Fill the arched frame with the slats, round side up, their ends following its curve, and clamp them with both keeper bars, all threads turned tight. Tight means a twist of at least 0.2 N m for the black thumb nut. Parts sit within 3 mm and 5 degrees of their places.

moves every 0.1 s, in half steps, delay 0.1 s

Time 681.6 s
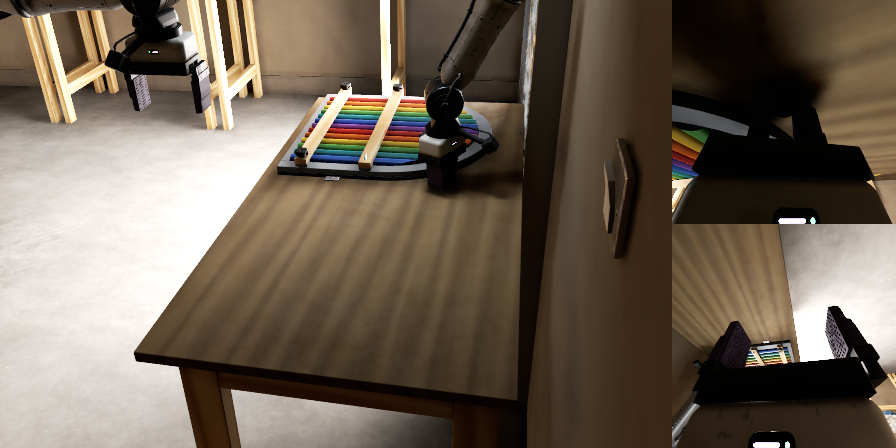C531 R430598508500600500403500523094e356552542 L545669569500600500434500425026e576547570

L500454500
L496430501
L488420505500492500500
L479440508500456500500
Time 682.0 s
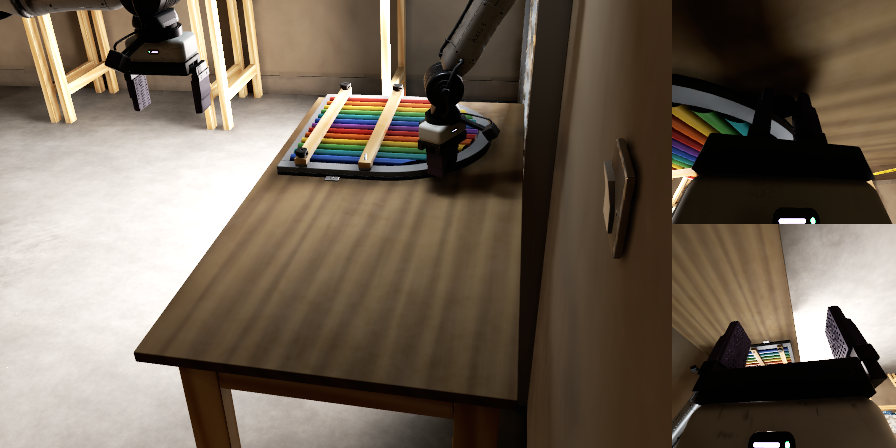C531 R431598508500600500403500523094e356552542 L544660569500600500434500425026e579539571

L471472512500418500500
L464492516500400500500
L459500516500396500500e494520498
L457500516500396500500
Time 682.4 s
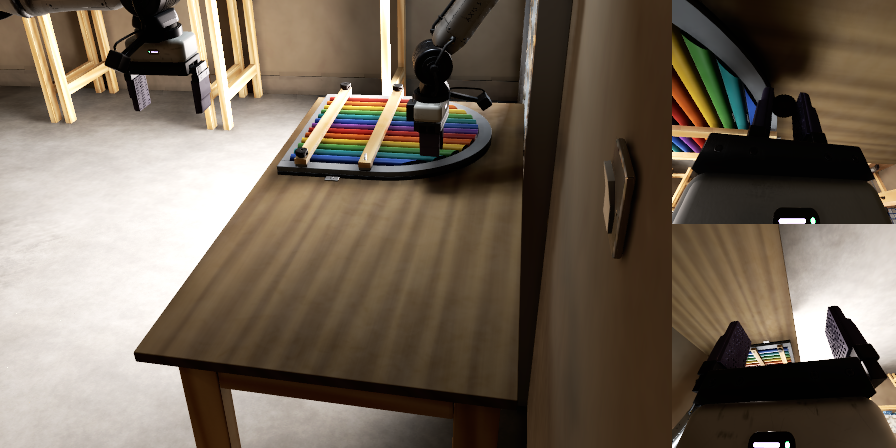C531 R430598508500600500403500523094e356552542 L539651571500600500480500402026e581535572

L456500513500398500500
L458500518499398502500
L459500516499396502500
L457500516500396500500
